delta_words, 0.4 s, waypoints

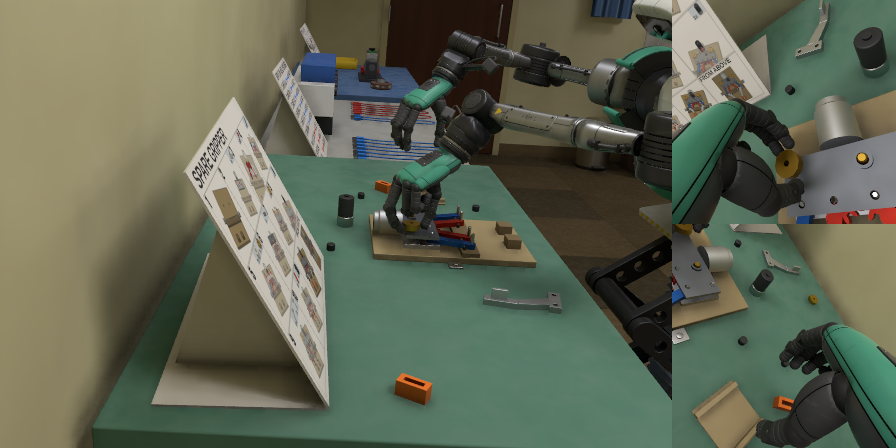R 199 318 1389, 0 100 1, -87 1 -50, 67, tips 15 6 125, 21 88 126, 4 88 126, -12 88 122, -28 90 109. L 153 391 1090, 0 100 1, 96 -1 27, 32, tips 15 -23 124, 23 -70 125, 7 -70 125, -10 -40 66, -22 -40 59. Base. Camera 446, 2 35 94, 100 -5 0

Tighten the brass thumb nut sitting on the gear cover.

R right 0 close 1t500501500i500499500m500500500r500500500 L left 1 up 1 away 1 tipnear 1 ccw 38 open 1t500500501i500500500l501500500 B500500500
